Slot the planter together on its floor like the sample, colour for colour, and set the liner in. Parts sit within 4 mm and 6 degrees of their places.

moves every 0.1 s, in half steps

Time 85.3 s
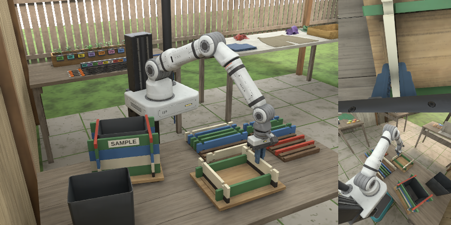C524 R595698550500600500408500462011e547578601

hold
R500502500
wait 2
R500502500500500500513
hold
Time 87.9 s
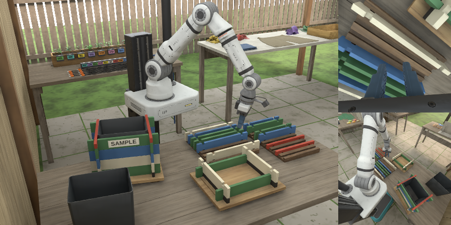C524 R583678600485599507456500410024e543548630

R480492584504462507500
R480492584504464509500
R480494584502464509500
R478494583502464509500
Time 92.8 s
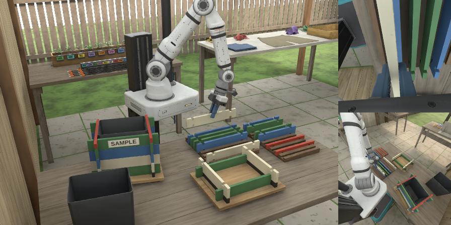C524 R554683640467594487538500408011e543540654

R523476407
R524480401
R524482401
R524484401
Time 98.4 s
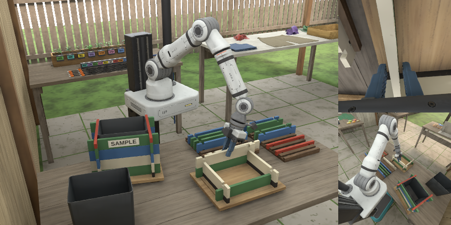C524 R559691558467593486538500408023e541562608

R500490500
R499478502
R501456502
R504440507501500498500
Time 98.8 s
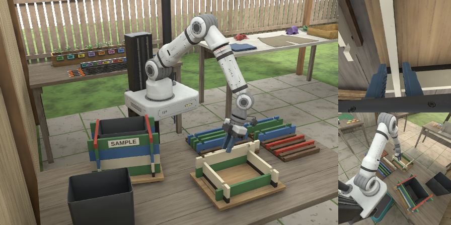C524 R560685559467593486538499408023e539559610

R513438520502500494500
R525446536503500490500
R543464554506500487500
R553482569509500484500
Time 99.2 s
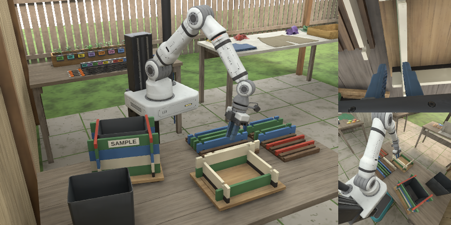C524 R566675568475596489538499408023e536551617

R561494578509500482500
R562496582508500479500
R564496583509500477500
R560498582511500478500
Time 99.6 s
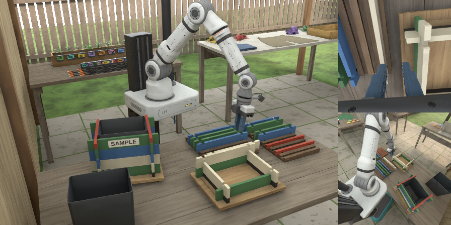C524 R580674585489599495539499408023e537546625

R554498574509500482500
R547498561507500483500
R533498543506500487500
R519498526
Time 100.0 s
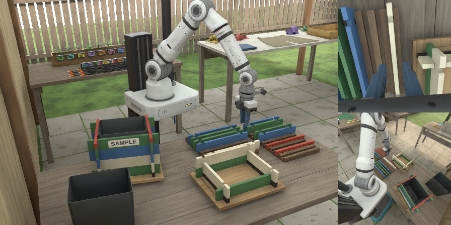C524 R588674597500600499538499408023e538544631

R509498511501500496500
hold
hold
hold
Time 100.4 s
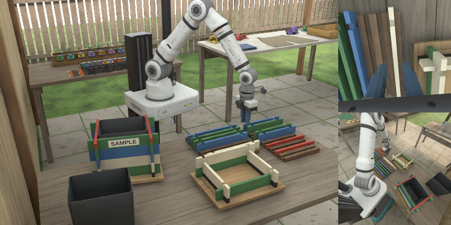C524 R589674598501600499539499408023e538544632

R500510500
R500524500
R500544500
R500562500
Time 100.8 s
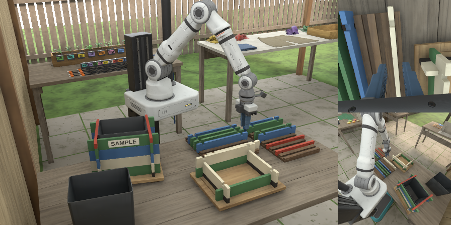C524 R589680598501600499538499408023e541547630

R499576502
R499584502
R498584499
R498578499
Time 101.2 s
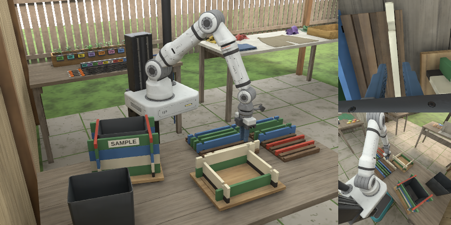C524 R589698598500600500538499408023e549557624

R500562500
R500548500
R500530500
R500516500
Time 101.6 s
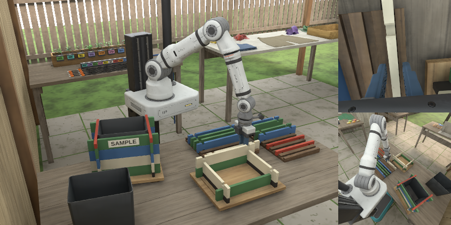C524 R589707598501600500538499408023e554565621

hold
hold
R500500500500500500477
hold
hold
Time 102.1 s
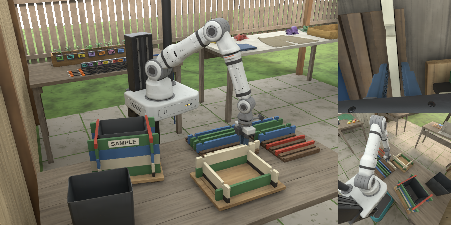C524 R589708598501600499538499408016e555565621

hold
hold
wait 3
R499488502
R500472500
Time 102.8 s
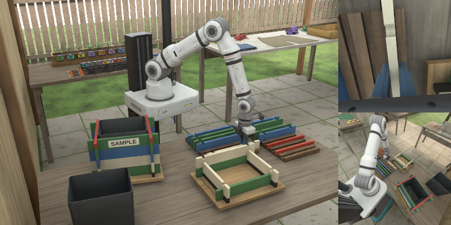C524 R589707598501600500538499408011e554565621

R500448500
R498428499
R499410496
R499400487
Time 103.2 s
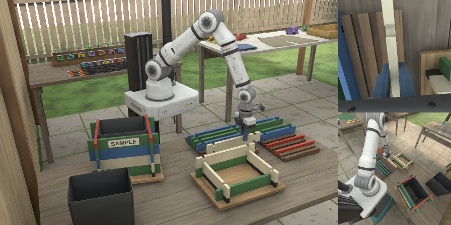C524 R589693597501600499538499408011e548555625

R500402473
R500412456
R500432435
R501452419
